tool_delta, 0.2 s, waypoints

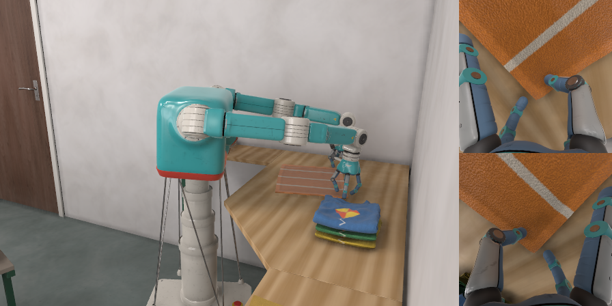R 442 539 1345, -8 100 2, 95 9 -31, 39, tips 0 -26 123, 96 0 109, 0 26 123, -96 0 109. L 506 539 1647, -9 100 1, -99 -9 10, 39, tips 0 26 123, 96 0 109, 0 -26 123, -95 0 110. Base. Camera 564, 0 28 96, 100 0 0

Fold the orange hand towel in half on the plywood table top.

R500501509500500500501t500500500i501500500m500500500r500500500 L500499509500500500500t500499500i501500500m500500500r498500498 B500500500
